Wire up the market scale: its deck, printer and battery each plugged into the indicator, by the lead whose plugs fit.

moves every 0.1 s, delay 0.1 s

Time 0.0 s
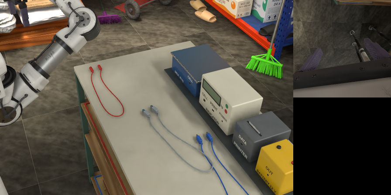C539 R381673573500600500562500421110e449651527

hold
B502497500
B506489500
B511479500
B515471500
B518468500
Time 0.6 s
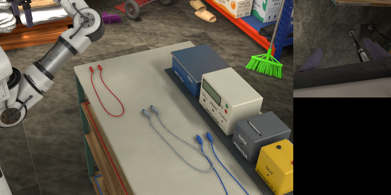C539 R389673570500600500562500421110e456651524

B517468500
B514474500
B509482500
hold
hold
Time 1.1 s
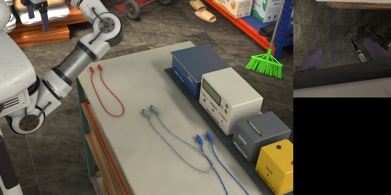C539 R401673564500600500562500421110e468651518

hold
hold
hold
hold
hold
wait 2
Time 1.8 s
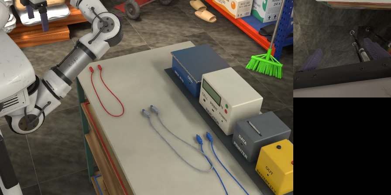C539 R400673565500600500562500421110e468651519

R498499499500501501500
R496499497499502502500
R494498495498503503500e500504504
R492497494498504504500e500506506
R490496493497506505500e499507507
R488495491496507505500e499507507
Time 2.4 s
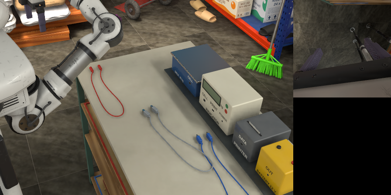C539 R398672562495600497557501418110e468653520

R488494489496507506500e499508508
R487494487495508506500e499508508
R486493485493509507500e499511510
R485491484492510507500e498512511
R486489482491510508500e498514512
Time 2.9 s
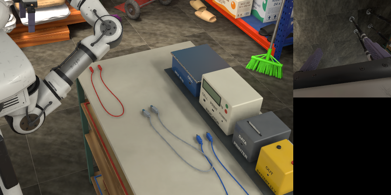C539 R391668556483598489545498410110e467658525

R486488480489510507500e497514512
R488486478487511507500e497514512
R489485477486511506500e496516514
R491484475485512505500e495518515
R494483474483511504500e494519515
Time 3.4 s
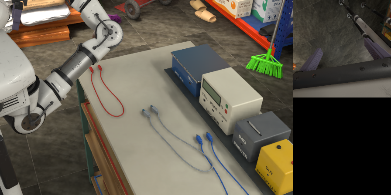C539 R385661545468591474527483405110e465666532

R497482474481511503500e494521515
R500481473480510502500e493521515
R504480473479510500500e492521515
R508480473478509498500e490523516
R513480474477508496500e489524516
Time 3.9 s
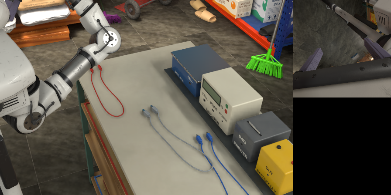C539 R385651531459578452509452413110e461676539

R517481476477506495500e488524515
R521482478477505493500e488525514
R525484480477503490500e486525514
R530485483477502488500e484525514
R534487486477500486500e482527514
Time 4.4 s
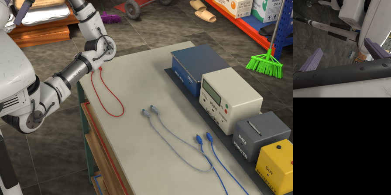C539 R395642519461558429493421439110e455689547

R539489488479498485500e482528513
R549491489480494485500e482528511
R571490488483488490500e488528506
R596491485489480503500e496523501
R612495480498474519500
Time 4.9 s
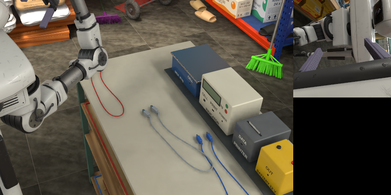C539 R423636513481537409479408467110e449702550

R617504473504471529500
R615515466509470533500e518500489
R609526459515469533500e521494487
R598534454520469531500e518485489
R581537451523470527500e516477490
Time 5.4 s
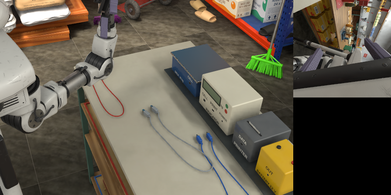C539 R481643496506548413545420459110e457701545

R565539453524471524500
R555542459525472520500
R549544467524472517500
R544545475524472513500
R539545483524472509500
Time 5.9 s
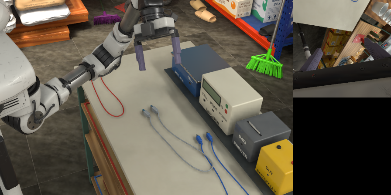C539 R512665476516584447587463467110e464688540

R534543489523473506500
R531541496522474503500e505476491
R528538502521475501500e503476492
R524534506520477498500
R521530510519479497500
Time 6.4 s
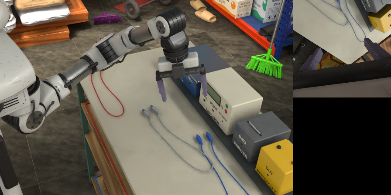C539 R529687473522597493598478499110e467677535

R519526512518481495500e503482491
R517522515516483494500e502483492
R514519516515485494500e502487493
R512516516514487494500e502488493
R510513515513489494500e501488494
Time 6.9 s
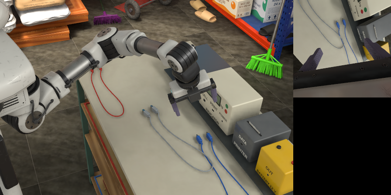C539 R537700480526592530592467521110e468670531

R509510515511491494500e500490495
R507508514509493494500e500492496
R506506512508494495500e500493496
R505504510507495496500e500494497
R504503508505496497500e501496497
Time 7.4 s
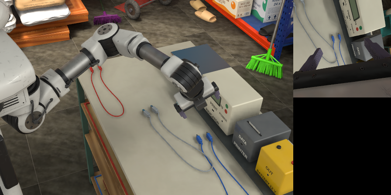C539 R542705488529581551584453526110e468666529

R503502505503497498500e500496498
R501501503502499498500e500498499
R500500501501500499500
hold
hold
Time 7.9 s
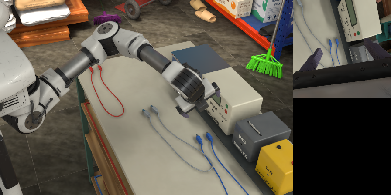C539 R542705490530578554582450527110e468665528

R504514504500500500460
R509529510500500500460
R513544515500500500460
R515550517500500500500
R515552518500500500460
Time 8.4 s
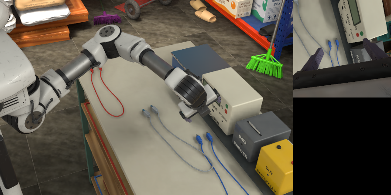C539 R547721495530579554582450527082e469672530

R514549517500500500460
R511540513500500500460
R507528508500500500466
R504514504
hold
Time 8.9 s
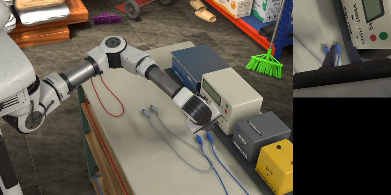C539 R552739500529579554583450527019e471681532

hold
hold
hold
R499511496500499499500e503510499
R499522492
R499524493500499500500
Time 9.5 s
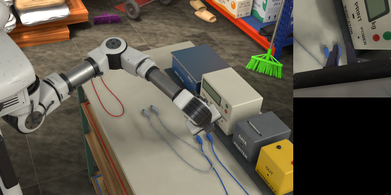C539 R552742499530578554582450528019e472684531

R500516498
R499512500
R500511500
R500507500
hold
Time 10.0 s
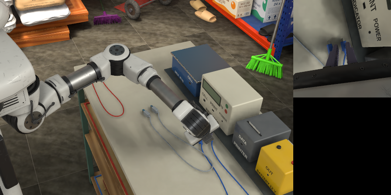C539 R552750498529578555582450528019e473687531

R500502500
hold
R501502500
R503502501
R506502502
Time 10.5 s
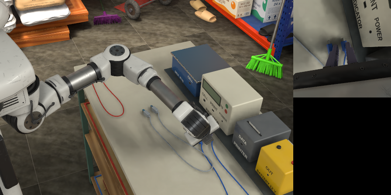C539 R552750498529578555582450528019e473687530

R507502503
R507503503
R505504502499500502500
R503503501498500505500
R501503500497500508500
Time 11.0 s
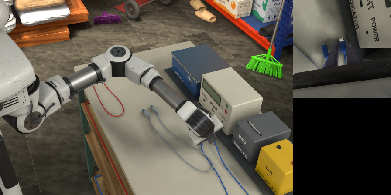C539 R555750499527580554583452529019e474688529

R500503500496500511500
R500501500495500514500
R501501500495500515500
R501501500497500510500
hold
